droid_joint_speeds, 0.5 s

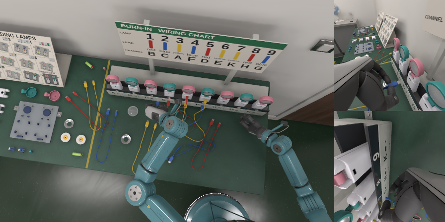R joints 43 2 -36 74 48 -45 153, 628 78 123, 58 80 15, 7 13 -99, 12, tips 17 28 106, 17 66 108, 6 44 74. L joints 62 57 -41 96 30 -96 124, 592 477 224, 56 -7 -82, 5 -99 12, 2, tips 18 -34 106, 19 -57 108, 7 -45 62. Torso joints 298. Base. Camera 291 400 1357, 24 3 -97, 14 -99 1

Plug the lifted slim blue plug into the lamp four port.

[0.00, 0.00, 0.00, 0.00, 0.00, 0.00, 0.00, 0.87, 0.000, 0.000, 0.000, 0.000, 0.000, 0.000, 0.000, 0.000, 0.000, -0.10, -0.37, -0.28, -0.30, -0.53, 0.11, 0.12, 1.00, 0.000, 0.000, 0.000, 0.000, 0.000, 0.000, 0.000, 0.000, 0.000, -0.001, 0.000, 0.000, 0.000]
